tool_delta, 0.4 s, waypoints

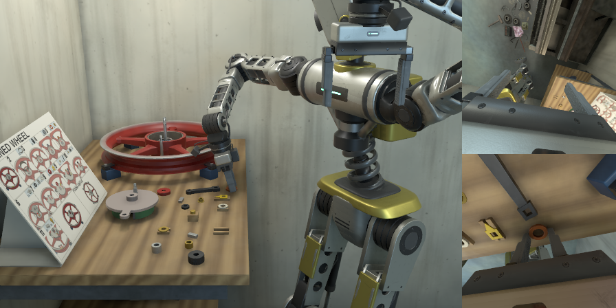R -3 601 1464, 26 97 -1, 2 0 100, 36. L 218 183 820, 0 100 0, -100 0 -3, 110. Base. Camera 616, 0 32 95, 100 1 0

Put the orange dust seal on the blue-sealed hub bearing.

R495501479500500500464 B500500500
